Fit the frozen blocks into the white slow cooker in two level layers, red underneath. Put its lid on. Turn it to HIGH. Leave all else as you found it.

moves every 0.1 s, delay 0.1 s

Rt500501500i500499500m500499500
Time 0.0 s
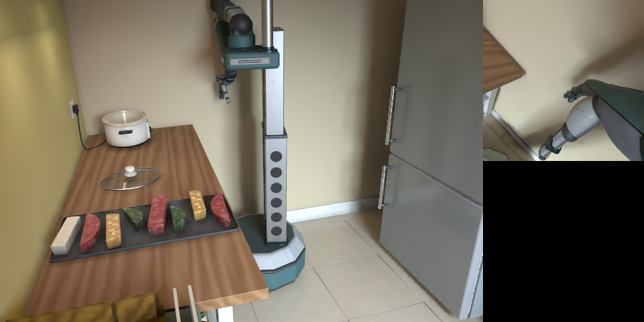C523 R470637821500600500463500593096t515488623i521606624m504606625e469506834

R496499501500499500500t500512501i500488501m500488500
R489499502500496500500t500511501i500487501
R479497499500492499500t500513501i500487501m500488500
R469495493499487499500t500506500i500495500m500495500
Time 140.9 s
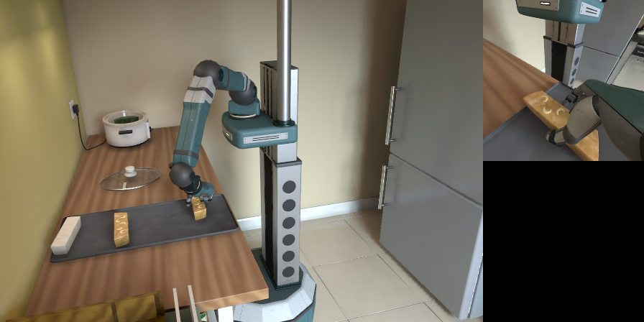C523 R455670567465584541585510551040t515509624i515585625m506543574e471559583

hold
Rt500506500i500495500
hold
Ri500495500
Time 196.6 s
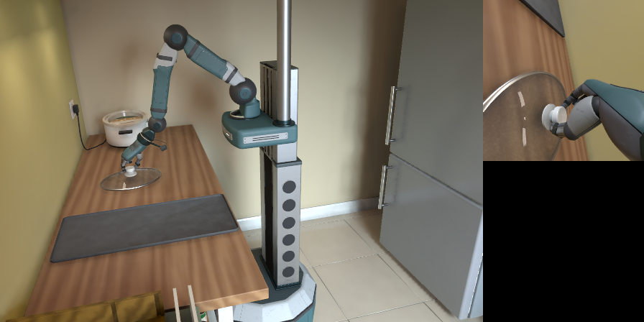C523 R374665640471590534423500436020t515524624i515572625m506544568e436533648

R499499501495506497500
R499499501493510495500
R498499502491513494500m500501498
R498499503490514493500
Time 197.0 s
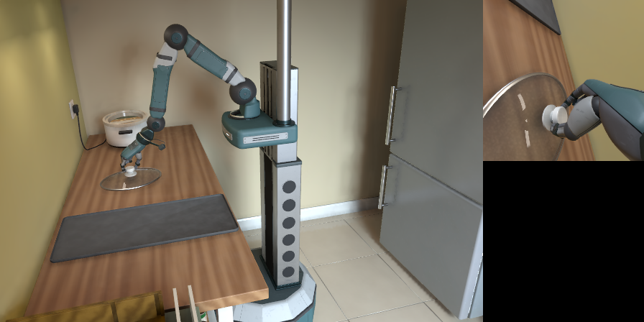C523 R374665639478593530418499442020t513523624i515572625m506544565e436532648

R498499503490515493500
R498499503490515494500t506514497m500501499
R498499504490515495500
R499499504490515496500t509515497m500500499
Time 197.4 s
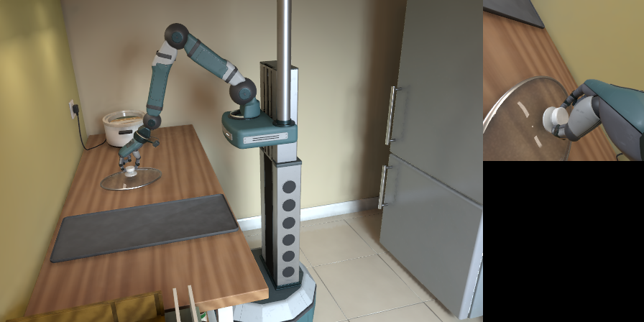C523 R374665639492598518408499461020t510522624i516571625m506545564e437532649

R499499505490516497500
R499499505490516497500t511515497i500489498
R499500505490516497500
R499500505489516498500
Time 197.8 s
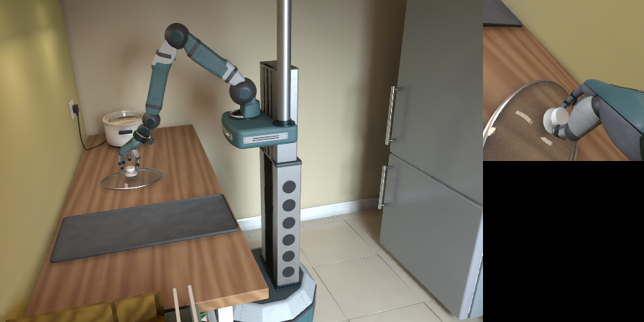C523 R374665639498600506402499479020t510523624i516571625m506545563e437532650

R500500505489516499500t512515497
R500500505489516500500
R500500505489516500500
R500501505489516500500
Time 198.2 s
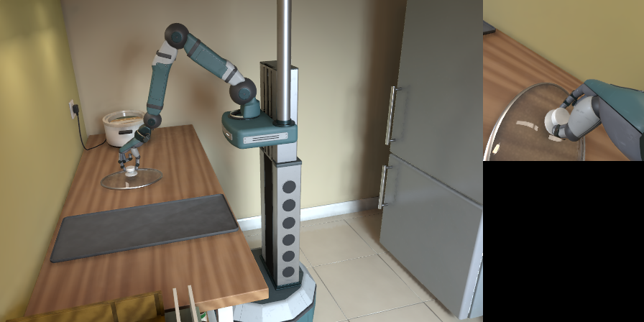C523 R374665640498599488400499505020t510523624i516571625m506545563e436532651

R500501505488516501500
R501501505488515502500
R502501505488515503500
R502501505488515504500
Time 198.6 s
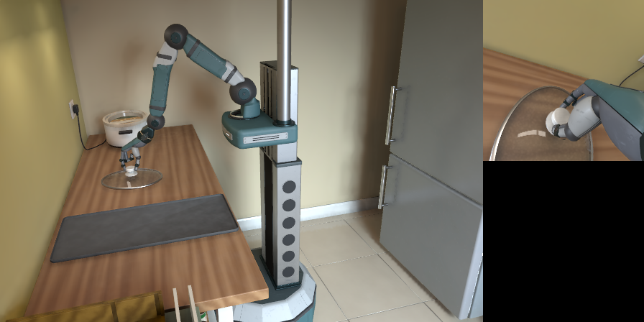C523 R374665640492596473404499527020t510523624i516571626m506545563e436533652

R502502505488514505500
R502502505487514505500
R502500504487513505500
R501491504491509503500t508511498i500487497
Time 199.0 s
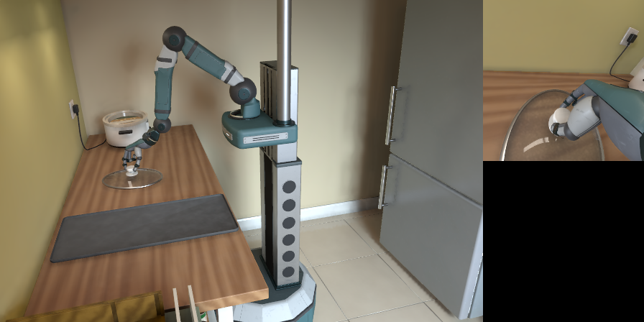C523 R374665640478588459411499546018t514525624i516571626m506545563e433535653

R501482503494506502500
R500478502t503510498i501487497
R501482501t495506499i501493499
R499490501t495504499i501495499
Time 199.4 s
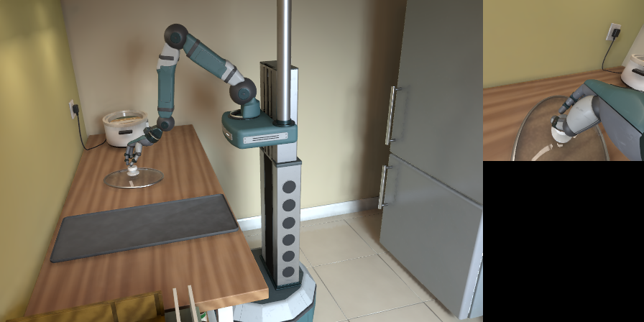C523 R374659641470583453416500554002t521535622i516559623m507545562e436532654

Rt495496503i499504503m500499512
R500500500t498496503i499504503
Rt498498502i499503502
R500500500t499504500i500496500
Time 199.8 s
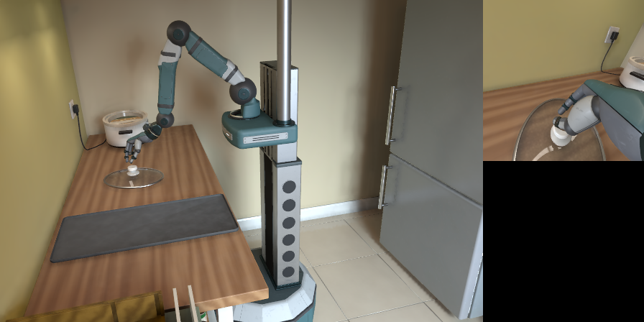C523 R374657641470583453416500554002t516535624i516560625m507543571e438530654

Rt500505500i501495500
Rt500505500
Rt500504500i500495500
R500500500501499500500t500490500i499508500
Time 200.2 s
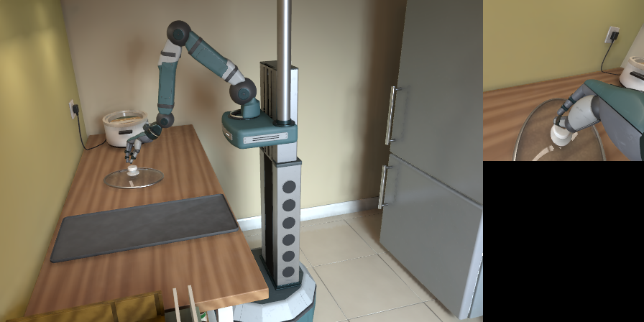C523 R374657641470583453416500554000t515539624i516556626m507544574e438530654

R500500500504497500500t500477500i499522500
R500499500507493500500t500473500i499527500
R500499499511490500500t500480500
R500500499513488500500
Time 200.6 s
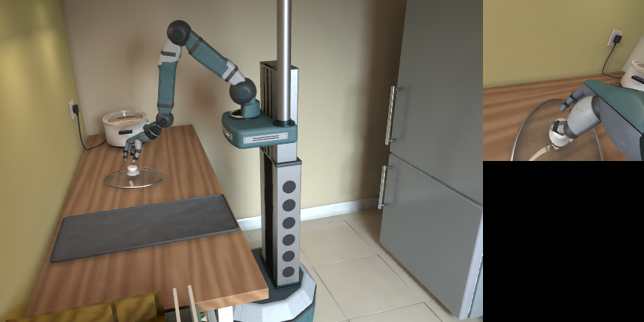C523 R374657641472586456413497550022t515522625i515573626m507544574e439529654

R500500499513487500500
R500499499513487500500
R500499499513487500500
R500499499513486500500
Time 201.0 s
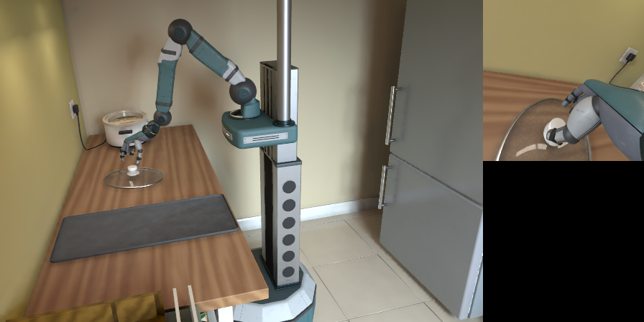C523 R374657641480593470406490531037t515511625i515582626m507544574e440528654

R501500498513486500500
R501500498513486500500
R501500499513486500500
R500500499513486500500
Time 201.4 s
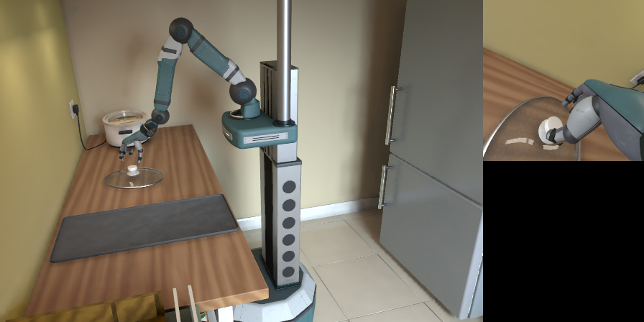C523 R375657641485598485401486509037t515511625i515582626m507544574e441527653

R500500499512486500500
R501500499512486500500
R501500499512486500500
R501500498512486501500
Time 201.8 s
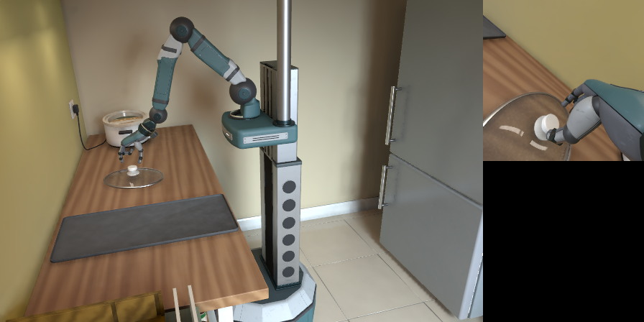C523 R375657642487599502402488486037t515511625i515582626m507544574e442526652

R501501498512486501500
R502501499512486500500
R502501499512486500500
R502502499512486500500
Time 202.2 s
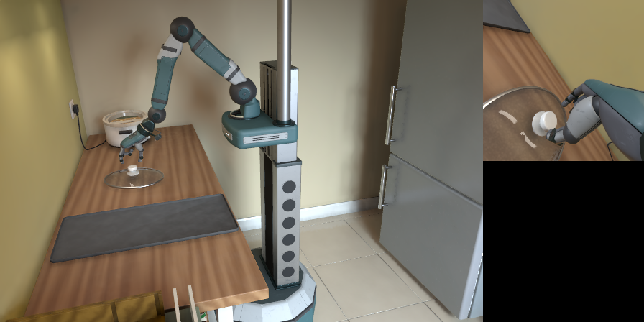C523 R375657642485597517407492464037t515511625i515582626m507544574e442526651

R501506499511487500500
R501509499508490500500
R500512500504495501500
R500514500
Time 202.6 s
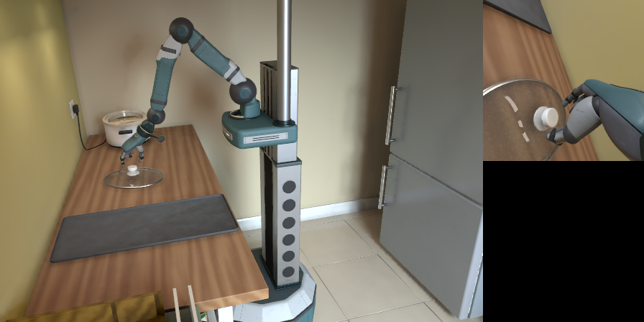C523 R376659642481594529416500446037t515511625i515582626m507544574e441527650

R500514500500500500500
R500511500
R501506500
hold
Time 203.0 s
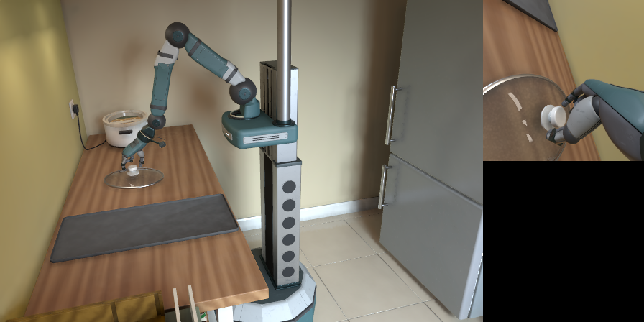C523 R376665642481593530416500445037t515511625i515582626m507544574e437531649

hold
hold
Rt500506500i500496500
R500500501
Ri500495500
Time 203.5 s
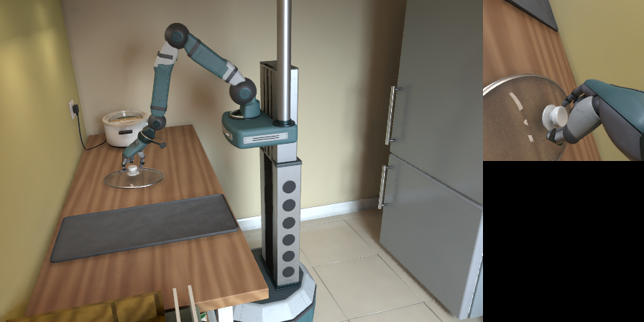C523 R376665642480593530416500445036t515512625i515582626m507544574e437532649

Rt500504500i500495500
Rt500504500i500494500
Rt500504500i500494500
Rt500504500i500497500
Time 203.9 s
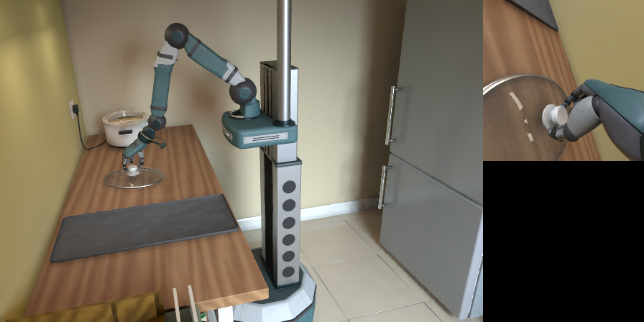C523 R376665642480593530416500445026t515518625i515575626m507544574e437532649

Rt500504500i500499500
Rt500505500
Rt500505500
R500500500498503498500t500502499i501494499
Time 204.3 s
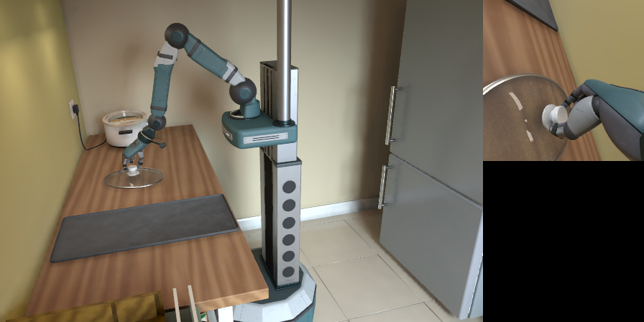C523 R376665642480593530416500445022t515522625i515574626m507544574e437532649

R499499501495507497500t500507498i501488498m500500498
R498499501492511496500t501512497i502483496m500500497
R499499502490514495500t502514497i502483496m500500497
R499499502490515495500t503515497m500500497
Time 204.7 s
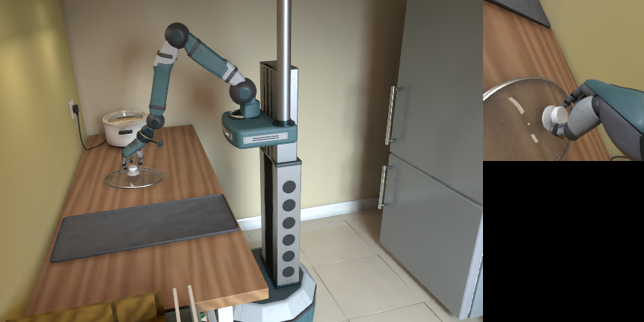C523 R376666642488597523410499456020t514523624i516572625m507544572e437531650

R499499503490515495500i501485497m500500497
R499499503490516496500t505515497m500500497
R499499503489516497500t507516497i500486497m500500497
R499499504489516498500
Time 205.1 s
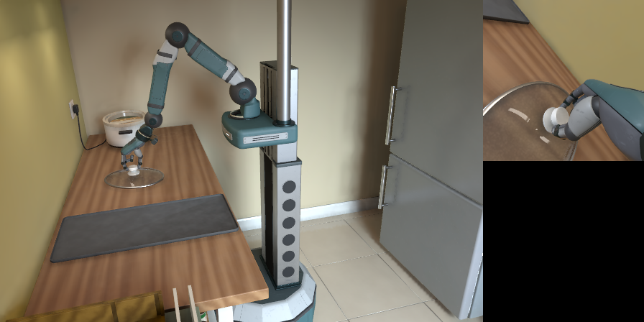C523 R376665642498600509403500477020t510523624i516571625m507544569e437531651

R499500504490516498500t511516497m500500497
R499500505489516498500
R500500505489516499500t512516497m500500497
R500500505491513500500
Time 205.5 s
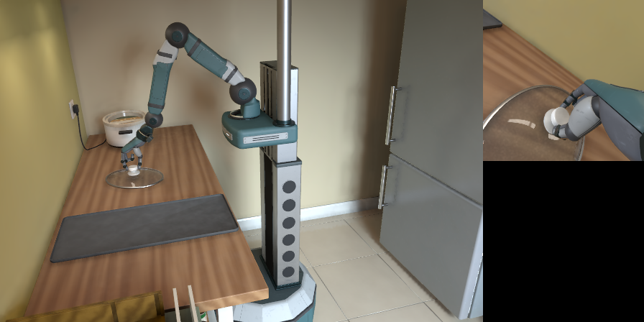C523 R376665642500600493400500500020t509523624i516571625m507544566e437531652

R500500504493510500500t514517496i500487497m500501498
R500500503496506500500
hold
hold
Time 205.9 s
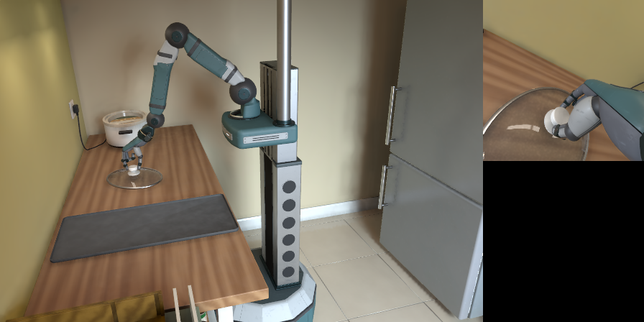C523 R376665642498599485401500511020t510523624i516571625m507545563e437531653

hold
hold
R500500503t512516497m500500499
R500500504
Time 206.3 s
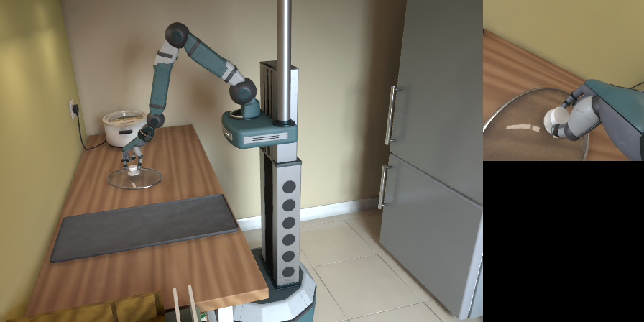C523 R376665642498599485401500511020t512523624i516571625m507545563e437531653

hold
hold
hold
R500496502
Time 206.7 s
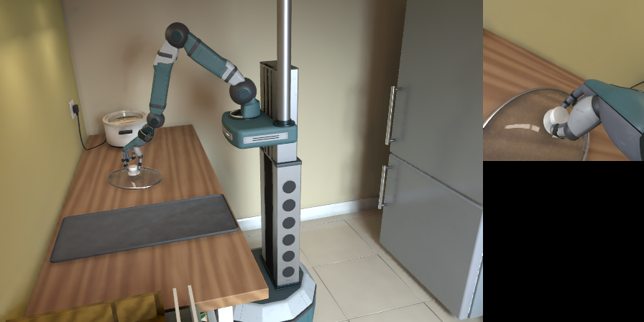C523 R376665643498599486401500511021t513522624i516571625m507545562e437531653

R500492502
R499486501
R499482501
R500483500t499515496
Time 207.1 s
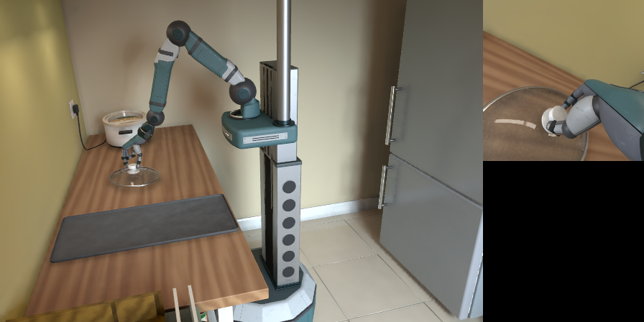C523 R376662643498599485401500512020t523523625i514571625m507545562e438530654

R500485500t497515496
R500490500
hold
Rt498515496
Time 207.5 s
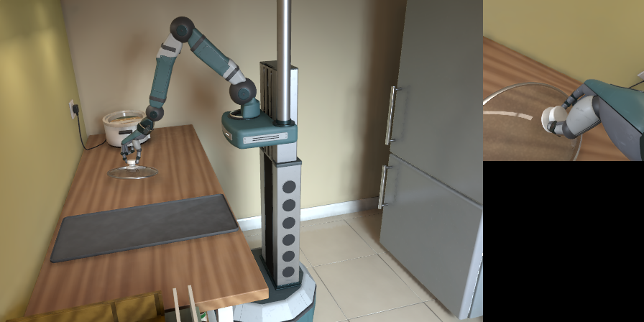C523 R376658644498599485401500512020t520523625i514571625m507545562e442526654

R500497499
hold
R500495502499501500500
R499493505
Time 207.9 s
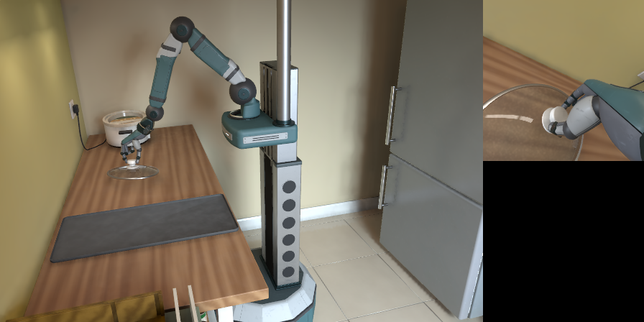C523 R376658643498599485401500512020t518523625i514571625m507545562e442526654

R497489511500502500500
R495484516500503500500t499515496
R492479522500505500500
R490476527500506500500
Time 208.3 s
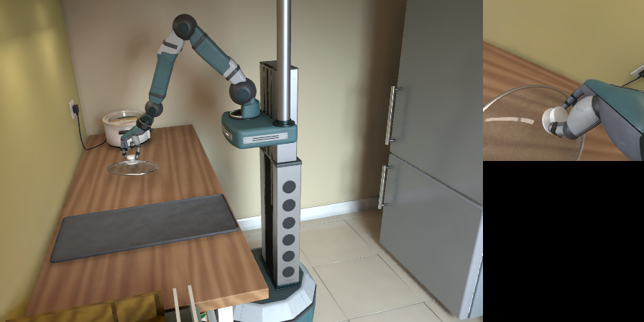C523 R374653649498599485401500516020t518523625i514571625m507545562e444524656

R489472531500507500500
R489470534500507500500
R489469535500507500500
R488469535501507500500
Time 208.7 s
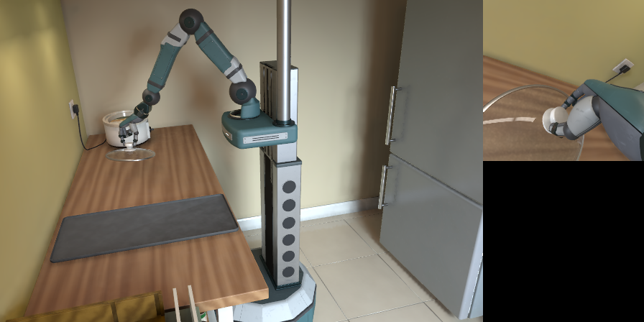C523 R370644660497599486403500525020t516523625i514571625m507545562e451520661

R488470535501507500500
R488470536500507500500
R488470536500506500500
R488471537501506500500
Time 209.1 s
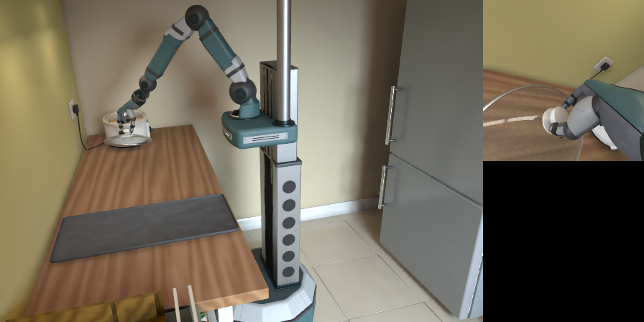C523 R365630677495599486407501537020t516523624i514571625m507545562e456516665

R488473538501506500500t500515496i503485496
R488476539500507500500
R487479540500507500500
R486482541501506500500
